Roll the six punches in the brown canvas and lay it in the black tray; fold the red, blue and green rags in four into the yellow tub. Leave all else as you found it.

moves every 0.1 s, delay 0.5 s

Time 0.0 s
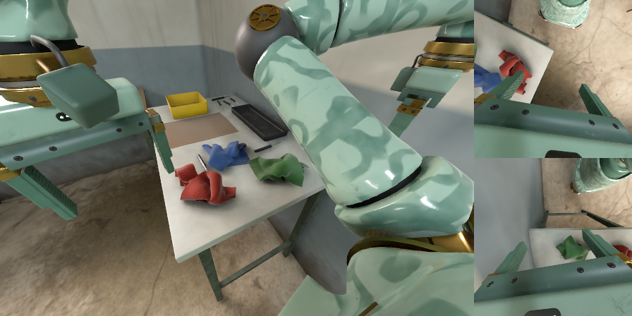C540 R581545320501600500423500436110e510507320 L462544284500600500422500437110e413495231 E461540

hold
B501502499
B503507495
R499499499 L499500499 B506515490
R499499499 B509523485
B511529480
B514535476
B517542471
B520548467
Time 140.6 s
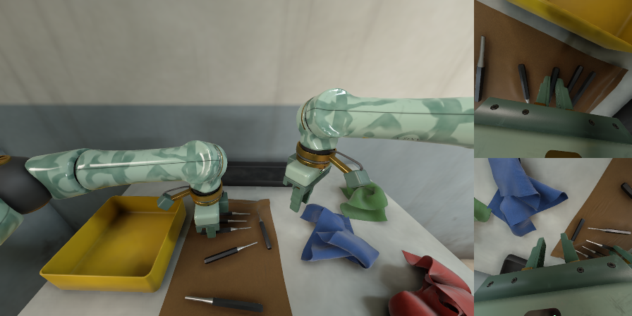C532 R537576316500600500423500436031e602518282 L483597312500600500490500599012e413542295 E500532

L500503499
hold
L500499499500501499500
hold
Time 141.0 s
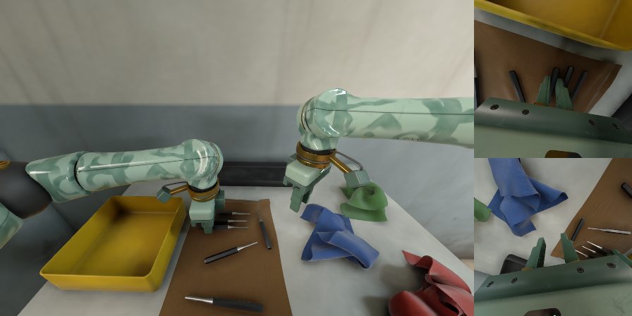C532 R537576316500600500423500436031e602518282 L481598315500600500499500600012e412545295 E500532

L500499499500500500500
L500500500500499500510
L500500500500500500505
hold
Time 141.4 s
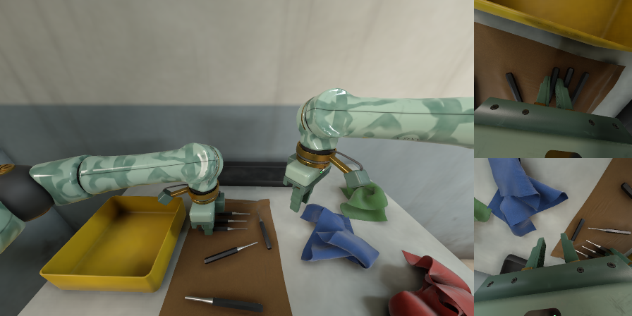C532 R537576316500600500423500436031e602518282 L481600315500600500500500600012e412546295 E500532

hold
L500499499
hold
hold
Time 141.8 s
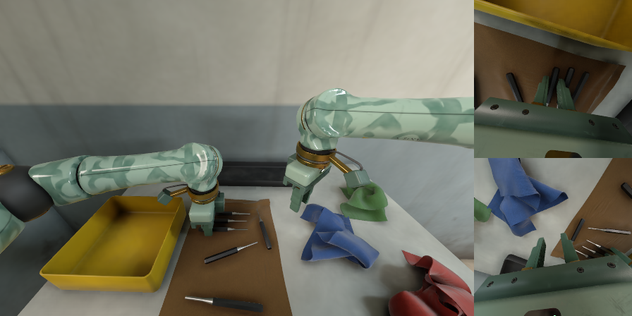C532 R537576316500600500423500436031e602518282 L481600315500600500500500600022e411546295 E500532

hold
hold
R498500499500502500500 L500495500
R496501498500504500500 L500490500
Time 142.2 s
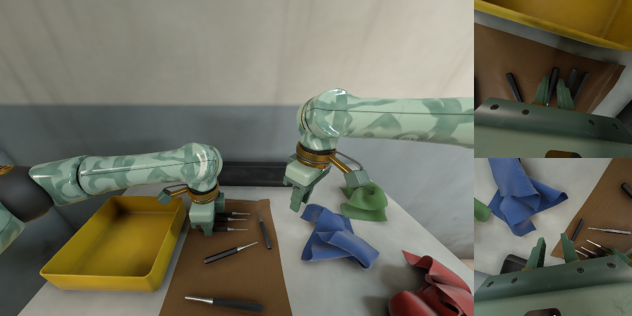C532 R537576316500600500423500436031e602518282 L481600315500600500500500600017e411546295 E500532

R493502496500506500500 L499483499
R490504495500508500497 L497477500
R487505494500510500500 L489476501
R486505494500511500500 L480478503500500500503
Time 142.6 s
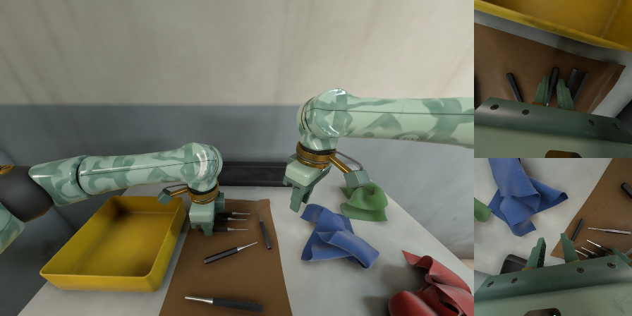C532 R537576316500600500423500436031e602518282 L481600315500600500500500600017e411546295 E500532

R485505494500512500500 L474479504
R484506493500513500500 L472480505500500501504
R485508493501512500500 L471482505
R486511494501512501500 L471482505
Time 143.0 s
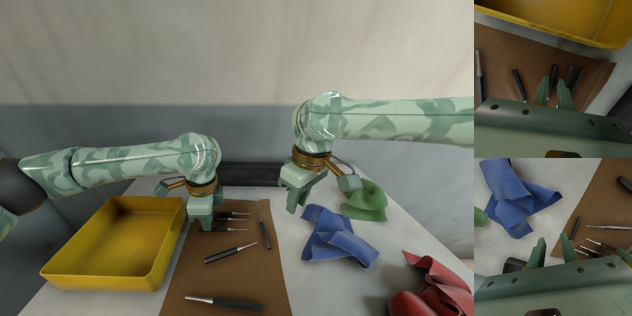C532 R534578315500600500418500443028e599518283 L480593316501600500500500600017e411541294 E500532

R486516494500512501500 L471481505
R487521495500512501500 L471481505e483495488
R488522495500511500500 L474483504
R490520496500509500500 L478486503500500500503
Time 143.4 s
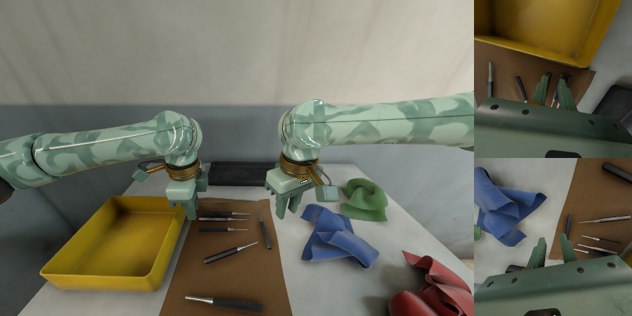C532 R528580312501600499409500458028e594516285 L470584317500600500500500600021e403536290 E500532

R493514497500507501500 L484489502
R496509497500504501500 L490493501
R498504498500502500500 L495496501
hold
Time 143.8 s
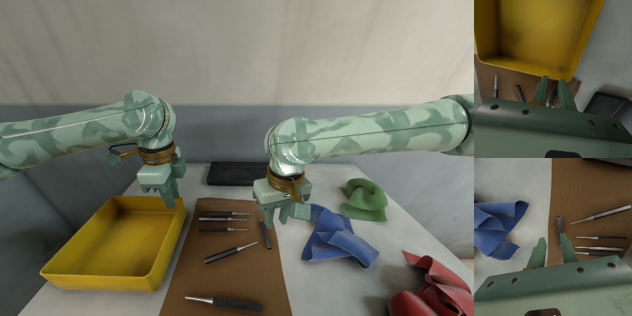C532 R522587310500600500403500475028e589516288 L458576320500600500501500600021e395533285 E500532

hold
hold
hold
hold
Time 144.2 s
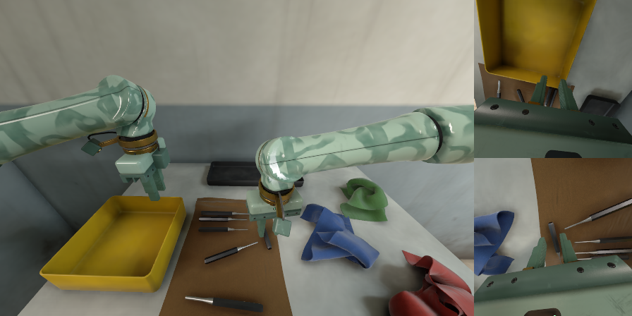C532 R519594309500600500401500486028e586519290 L451572321500600500501500600024e391531282 E500532

R500501498
R501503497
R501505496
R501507495501499501500
R501509495
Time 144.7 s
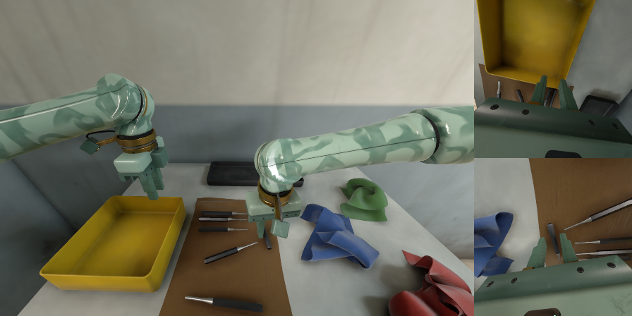C532 R519594309500600500401500487028e586519290 L450571321500600500501500600024e391531281 E500532

R501510498
R500508499
R499505499
hold
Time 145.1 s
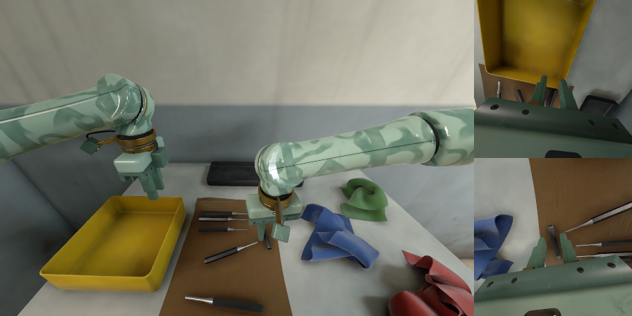C532 R519596308500600500401500486028e586519290 L450571321500600500501500600024e391531281 E500532

R500500500
hold
hold
R500499499500500500494
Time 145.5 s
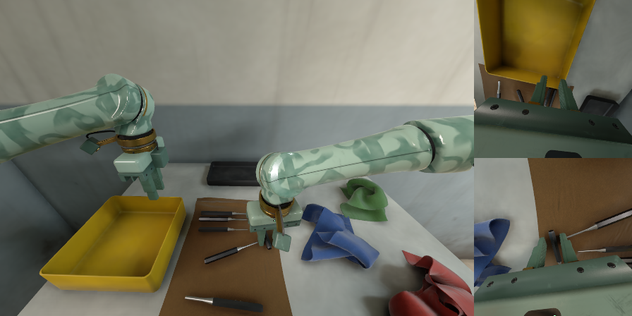C532 R519600307500600501401500486028e587522291 L450571321500600500501500600024e391531281 E500532

hold
R500499499500500500494
hold
R500500500500500500494
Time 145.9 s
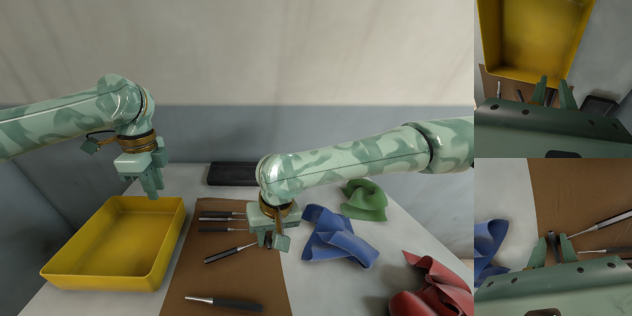C532 R519600307500600501401500486028e586522291 L450571321500600500501500600024e391531281 E500532

hold
R500500499500500500496
hold
R500500500500500500496
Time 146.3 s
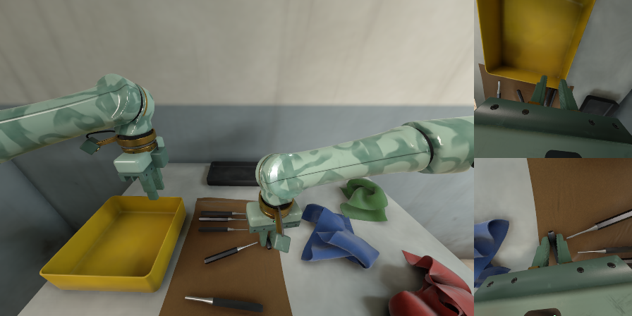C532 R519600307500600500401500486016e586522291 L450571321500600500501500600024e391531281 E500532

hold
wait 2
R501495499
R501490499
R500483499
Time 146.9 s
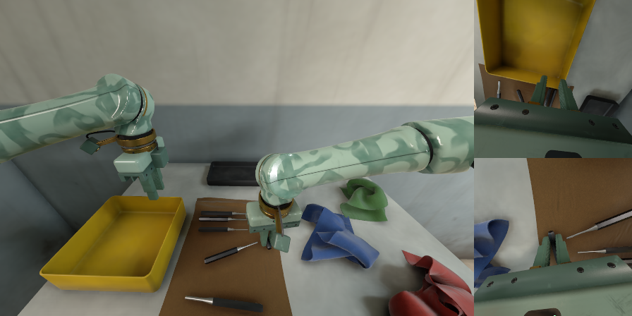C532 R519600307500600500401500486012e586522291 L450571321500600500501500600024e391531282 E500532

R499480500500498499500
R499483501500495499500
R499490503500492500500
R499495505500490500500
R498499505500488500500
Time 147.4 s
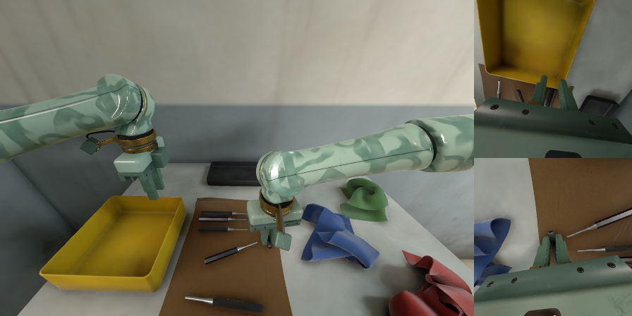C532 R519599307499600500401500486012e587521291 L450571321500600500501500600024e391531281 E500532

R498500505501487500500
R498499505501488500500
R499499505500488500500
R499499505500488500500
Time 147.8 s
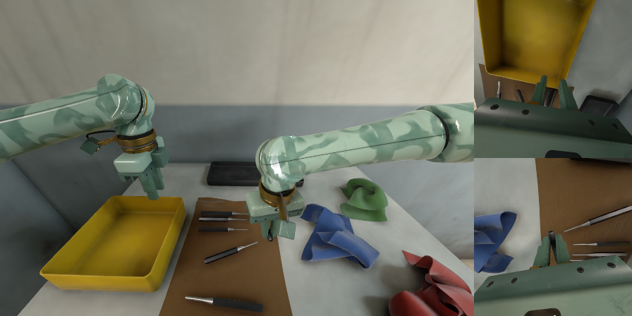C532 R519592308500600500402500479012e587518290 L450571321500600500501500600024e391531282 E500532

R498499505500488500500
R498499505500488500500
R498500505501488500500
R498499505501488500500
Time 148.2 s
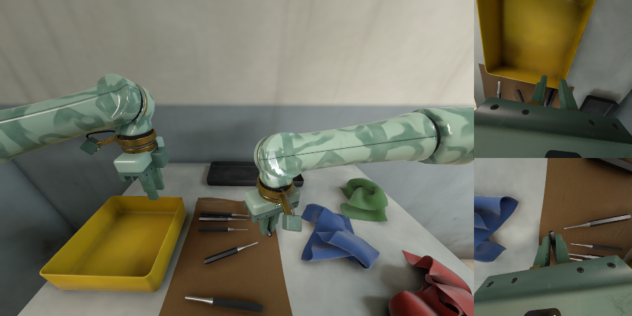C532 R518592310500600500408500462012e586520291 L450571321500600500501500600024e391531281 E500532

R498499505500488500500
R498499505500488500500
R499500505500488500500
R499499505501488499500
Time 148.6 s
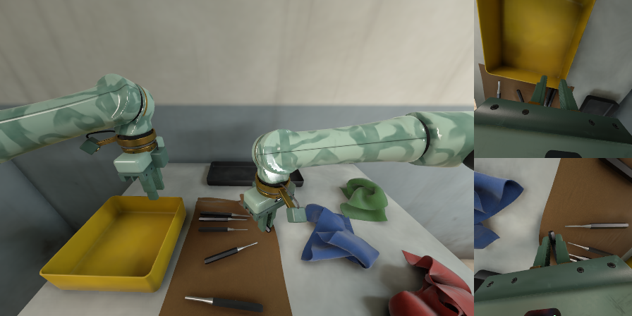C532 R517592312500600500416500445012e586523292 L450571321500600500501500600024e391531281 E500532

R498499504501488500500
R498499505500488500500
R498499505500488500500
R498499505500488500500
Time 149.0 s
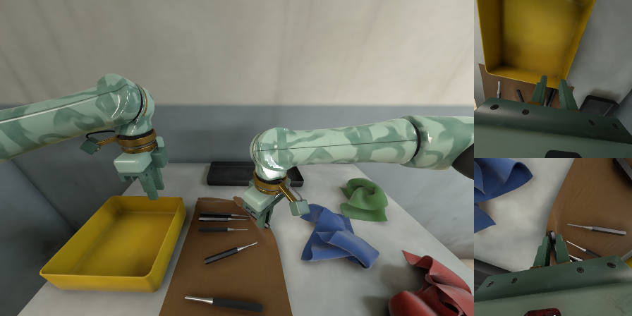C532 R517592315500600500427500431012e585525293 L450571321500600500501500600024e391531281 E500532

R498499505500488500500
R498500505500488500500
R498500505501488500500
R499499505501488500500
